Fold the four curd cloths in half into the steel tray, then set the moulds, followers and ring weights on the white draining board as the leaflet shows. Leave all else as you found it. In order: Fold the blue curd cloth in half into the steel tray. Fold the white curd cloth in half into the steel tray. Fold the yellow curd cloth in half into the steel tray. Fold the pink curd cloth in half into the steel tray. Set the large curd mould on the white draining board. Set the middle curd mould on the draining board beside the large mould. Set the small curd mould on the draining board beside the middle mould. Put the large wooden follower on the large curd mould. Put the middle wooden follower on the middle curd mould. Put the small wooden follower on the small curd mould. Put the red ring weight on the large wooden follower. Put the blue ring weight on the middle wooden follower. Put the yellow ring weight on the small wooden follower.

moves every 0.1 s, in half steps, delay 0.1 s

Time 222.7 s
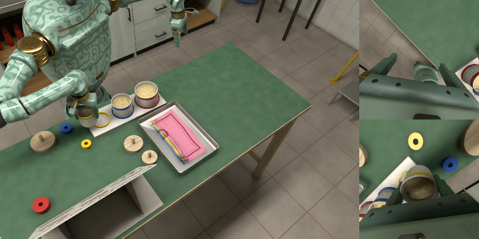C554 R414754430499600500401499489073e356702388 L515736546516599495467500406110e488705614

R531512531
R525514524
R520516519
R512518513
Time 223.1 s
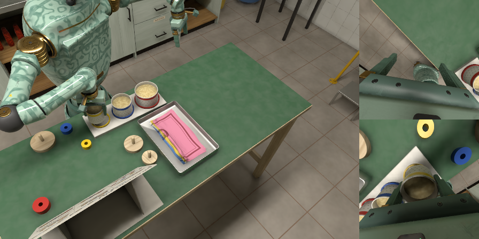C554 R421757436499600500401499489073e367705388 L515736546516599495467500406110e488705614

R506518507
R503510503
hold
hold
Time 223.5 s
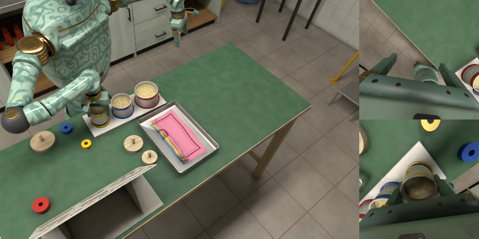C554 R423761438499600500401499489073e370707388 L515736545516599495467500406110e488705614

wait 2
R498498501
R498502499
R498506499499500498500
R498508499
R498506501
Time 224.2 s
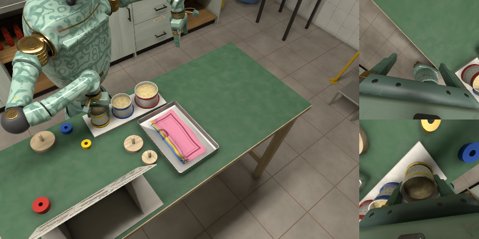C554 R423761438500600500401500489073e370708388 L515736546516599495467500406110e488705614

R500506500
R500506500
R498504501
R498504501
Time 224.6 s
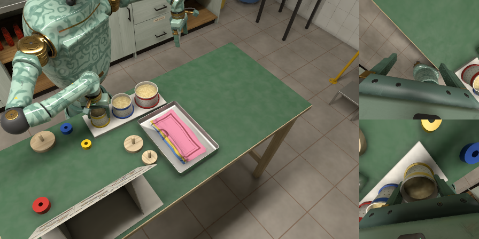C554 R423764438500600500401500489073e369709388 L515736546516599495467500406110e488705614

hold
R500502500
hold
R500498500
hold
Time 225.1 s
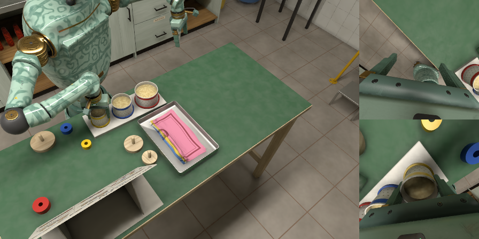C554 R423764438500600500401500489073e369709388 L515736546516599495467500406110e488705614

hold
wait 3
R499500502500500500512
hold
hold
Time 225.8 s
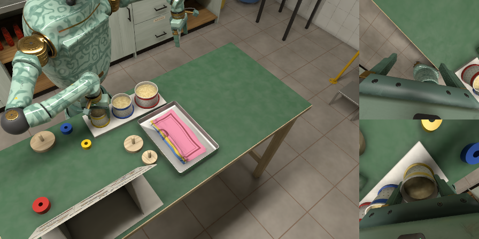C554 R423764438500600500401500489084e369709388 L515736546516599495467500406110e488705614

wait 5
R500490500
R500480500
R500474500498498501500
R498470501
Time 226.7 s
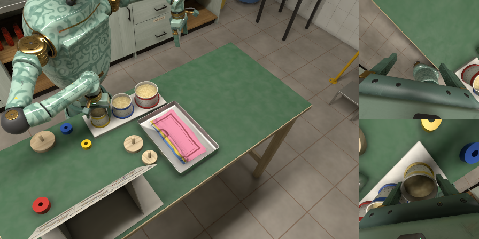C554 R423762438500600500401500489085e369708388 L515736546516599495467500406110e488705614

R498464501
R497460497
R496462495502500501500
R491468490504500501500
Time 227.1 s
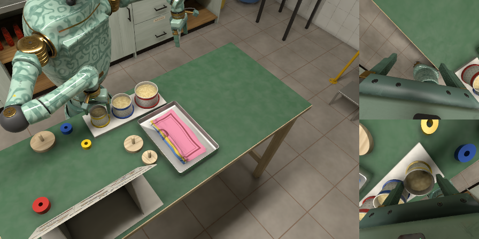C554 R422755438500600499401500488085e370705388 L515736546516599495467500406110e488705614

R480478479508500500500
R466484468511500501500
R457492464511500501500
R451496466509500502494
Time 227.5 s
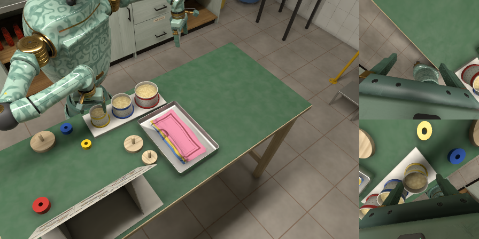C554 R417750432499600506401500488085e356701388 L515736546516599495467500406110e488705614

R448498469507502502500
R446500471507500502494
R444502472506500500500
R443502472504500501494
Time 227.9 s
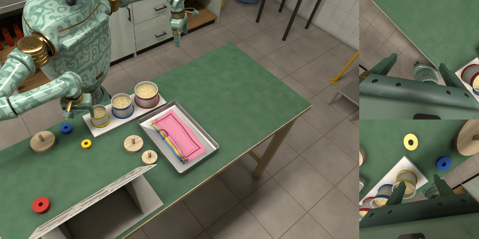C554 R406750426499599511401500488073e338699392 L515736546516599495467500406110e488705615

R442502470504500501500
R444504472504500501494
R443506472505500503500
R444506472504500501494
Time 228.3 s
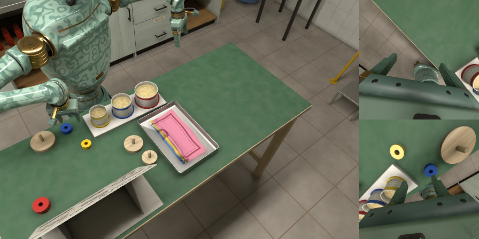C554 R396750421499599515401500488061e326696397 L515736546516599495467500406110e488705614

R445504474
R446504476501500502495
R447504479e453490540
R449506481
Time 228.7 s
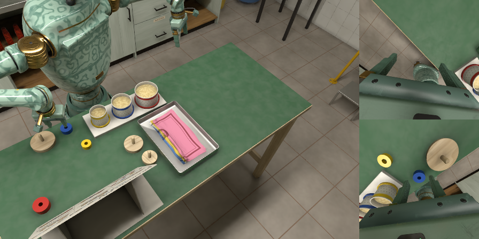C554 R383752414498599517401500488050e311692408 L515736546516599495467500406110e488705615

R450506483
R453508486500500500500
R459508488
R466508491
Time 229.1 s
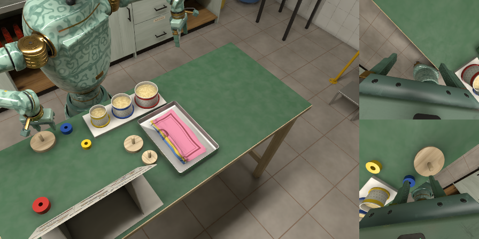C554 R374753411498599517401500488050e304690415 L515736546516599495467500406110e488705615

R471510492
R474514495
R480516495
R485514498
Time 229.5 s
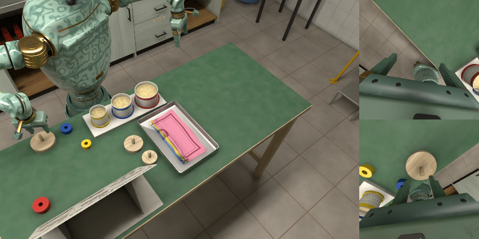C554 R368756410498599517401500488050e300688421 L515736546516599495467500406110e488705614

R491508498
hold
hold
R500500500
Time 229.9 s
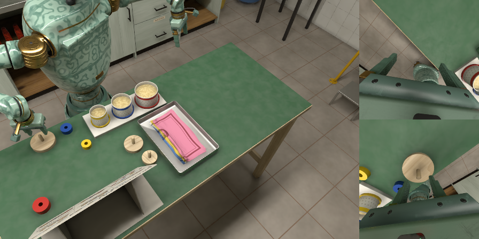C554 R366758409498599517401500488050e300687422 L515736546516599495467500406110e488705614

R500502500500500500495
R500508500
R500514500500500500493
R500522500e503510495
R500530500
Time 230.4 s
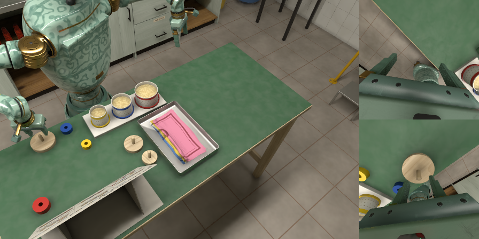C554 R366759409498599517401500488050e300687421 L515736546516599495467500406110e488705614

R500532500500502500500
R498530501500502500493
R498526501
R500520500500500500494
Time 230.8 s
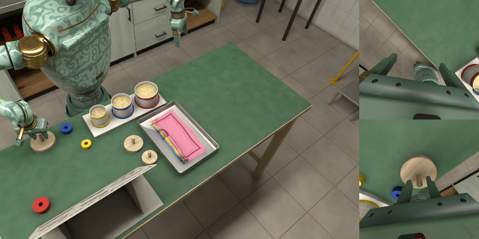C554 R366766409498598517401500489036e301689420 L515736546516599495467500406110e488705614

R500510500
hold
hold
R500500500500500500482
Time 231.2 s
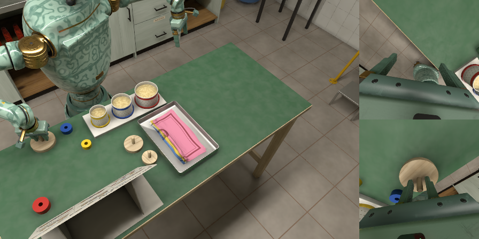C554 R366769409498598517401500489030e302690419 L515736546516599495467500406110e488705614

R500500500
hold
R500500500500500500493
R500500500500500500493
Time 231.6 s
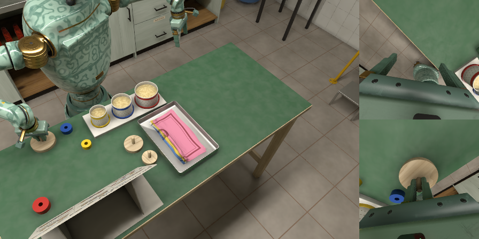C554 R366769409498598517401500489014e302690419 L515736546516599495467500406110e488705614

R500500500500500500493
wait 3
R500488500
R500476500
R501468502e496500507
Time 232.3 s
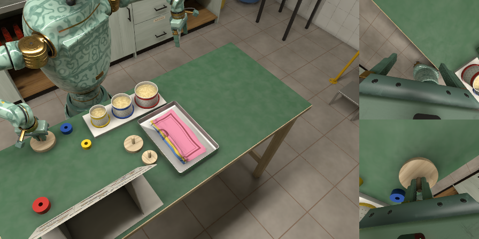C554 R366767409498598517401500489014e301689419 L515736545516599495467500406110e488705614

R502466501e494502508
R507464502
R511462503
R518458505
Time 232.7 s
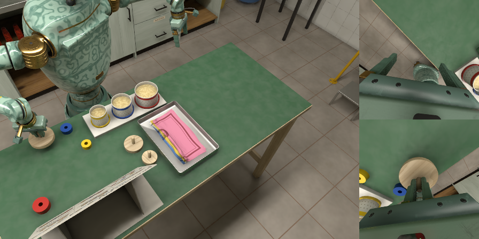C554 R367759409498599517401500489014e301689420 L515736545516599495467500406110e488705614

R527458507
R536458509
R544460511
R548464516
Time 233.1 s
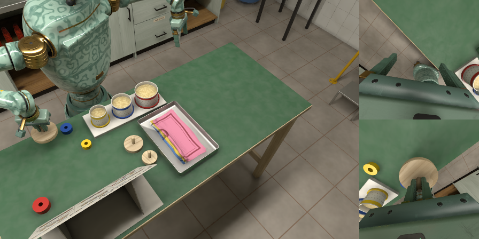C554 R373751411498598517401500489014e303689417 L515736546516599495467500406110e488705614

R551468519
R555470520
R560474523
R566476527
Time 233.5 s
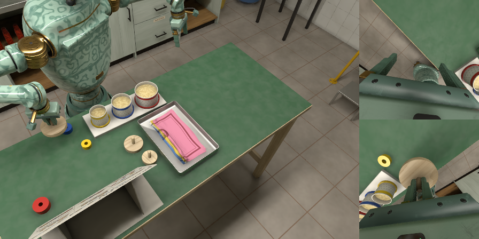C554 R386744415498598517401499489014e315692405 L515736546516599495467500406110e488705614

R569480531
R572486534
R570490537
R569494539
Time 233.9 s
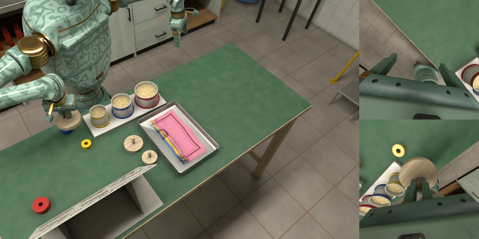C554 R401741422497598517401499489014e333697394 L515736546516599495467501406110e488705614

R568496542e593514468
R568498543
R571496545
R569498547
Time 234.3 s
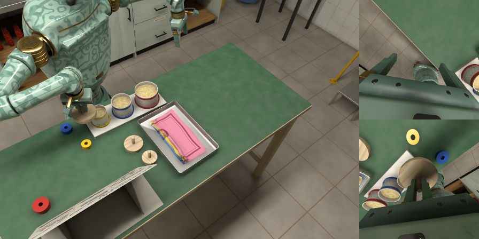C554 R413740430497598517401499489014e348699389 L515736546516599495467500406110e488705614

R569498547
R569498547
R567498546
R567500546
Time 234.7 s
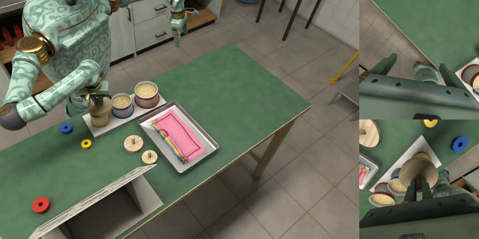C554 R428740440497598517401499489014e370702388 L515736546516599495467501406110e488705614

R565500546
R562500545499500498500
R560500546
R560500544
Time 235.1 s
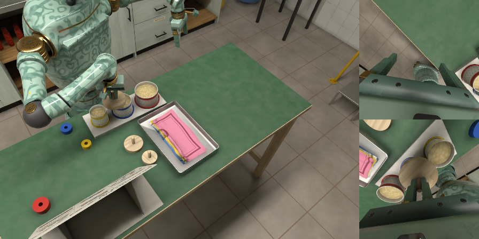C554 R442740449497598517401499489014e389703392 L515736546516599495467501406110e488705614

R557500542
R553502541
R550502540
R548502539
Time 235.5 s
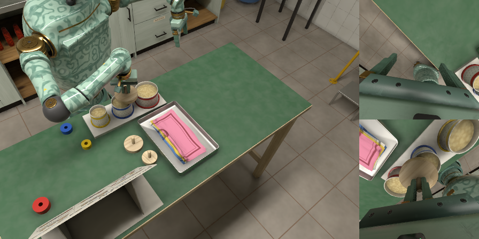C554 R455741459497598517401499489014e406703400 L515736546516599495467500406110e488705614

R545502535
R543502534
R540502531
R535504528
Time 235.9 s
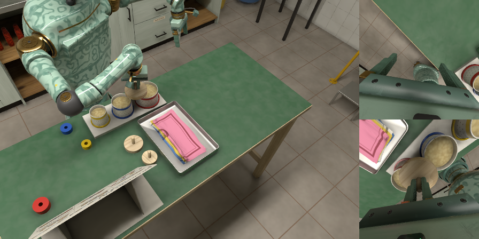C554 R463741466497598517401499489014e413703405 L515736546516599495467500406110e488705614

R532508526
R529510523
R526512520
R521510517
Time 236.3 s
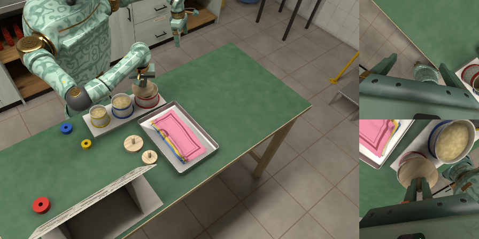C554 R471744471498598517401500489014e421703412 L515736546516599495467500406110e488705614

R517508516e516512519
R509504510
hold
hold
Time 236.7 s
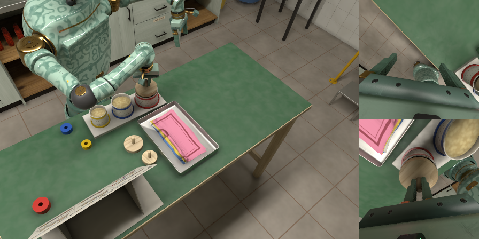C554 R473745474498598517401500489014e423705415 L515736546516599495467500406110e488705614

hold
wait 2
R498502501
R496506501
R496510501
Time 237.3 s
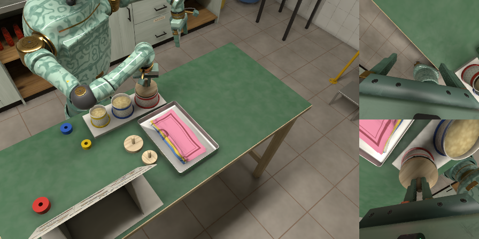C554 R473745474498598517401500489014e423705415 L515736546516599495467500406110e488705614

R498510501
R498508501
R498508501
R498508501
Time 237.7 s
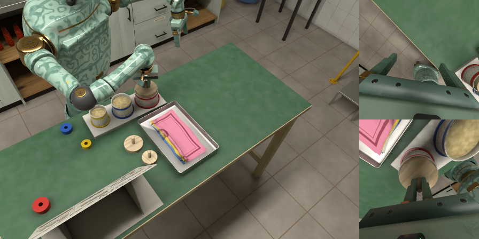C554 R473748474498598517401500489014e422706415 L515736546516599495467500406110e488705614

R500508500
R500506500
R498506501
R498506501
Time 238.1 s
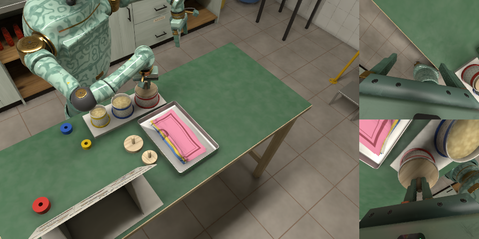C554 R473750474498598518401500489014e422708415 L515736546516599495467500406110e488705614

R498504501
R500504500
R500504500
R498498501
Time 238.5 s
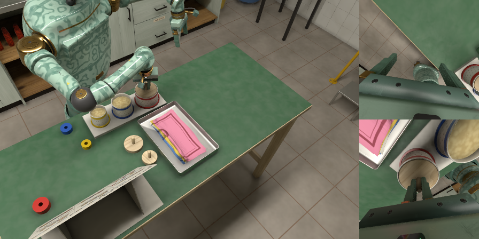C554 R473751474498598518401500489014e422708415 L515736546516599495467500406110e488705614

hold
R500498500
hold
hold
